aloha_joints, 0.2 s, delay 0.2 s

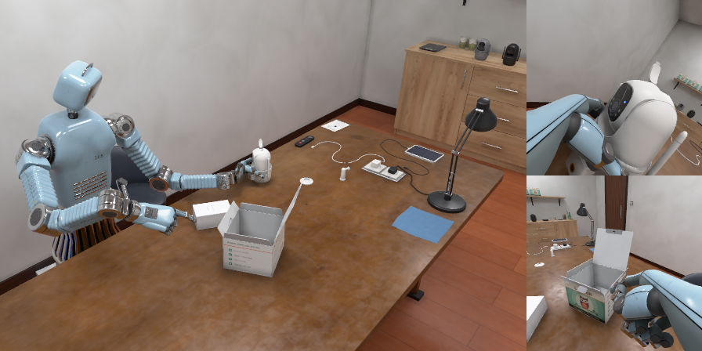R joints 69 36 -17 70 86 -82 8, 632 -27 254, -46 38 -80, 73 67 -11, 0, tips 35 120 85, 32 168 126, 6 63 71, -9 58 65, -22 57 61. L joints 18 21 36 78 -62 -66 152, 398 718 57, 65 69 -31, 73 -69 -1, 105, tips 16 -26 125, 25 -147 126, 7 -147 127, -11 -145 122, -27 -138 106. Torso joints 314. Camera 1706 -846 1195, -55 67 -50, 76 64 2
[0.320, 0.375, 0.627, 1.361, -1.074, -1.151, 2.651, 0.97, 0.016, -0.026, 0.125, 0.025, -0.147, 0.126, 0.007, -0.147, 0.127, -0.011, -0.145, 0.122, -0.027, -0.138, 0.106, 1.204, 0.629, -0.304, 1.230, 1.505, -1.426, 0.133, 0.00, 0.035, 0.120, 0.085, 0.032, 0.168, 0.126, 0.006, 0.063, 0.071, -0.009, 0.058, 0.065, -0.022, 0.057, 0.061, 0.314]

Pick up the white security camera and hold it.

[0.314, 0.368, 0.636, 1.457, -1.039, -1.176, 2.558, 0.83, 0.017, -0.044, 0.128, 0.024, -0.126, 0.130, 0.006, -0.134, 0.128, -0.011, -0.143, 0.122, -0.027, -0.138, 0.106, 1.202, 0.630, -0.303, 1.232, 1.506, -1.426, 0.133, 0.00, 0.034, 0.119, 0.086, 0.032, 0.167, 0.127, 0.006, 0.062, 0.069, -0.009, 0.058, 0.063, -0.021, 0.057, 0.058, 0.314]
